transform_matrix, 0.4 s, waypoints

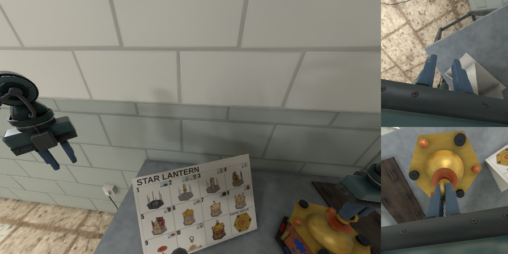R 262 -431 244, 0 0 -100, 23 97 0, 6. L 411 336 336, 0 1 -100, 62 -78 0, 28. Base. Camera 119 -6 619, 85 -6 -53, -7 -100 0
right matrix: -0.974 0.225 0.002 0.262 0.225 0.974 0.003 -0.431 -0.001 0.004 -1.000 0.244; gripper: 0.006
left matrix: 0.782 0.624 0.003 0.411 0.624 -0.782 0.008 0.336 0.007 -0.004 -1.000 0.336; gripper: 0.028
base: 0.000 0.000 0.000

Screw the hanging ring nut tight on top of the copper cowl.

right matrix: -0.974 0.225 0.004 0.262 0.225 0.974 0.003 -0.431 -0.003 0.003 -1.000 0.240; gripper: 0.000
left matrix: 0.782 0.623 0.004 0.411 0.623 -0.782 0.008 0.335 0.008 -0.004 -1.000 0.336
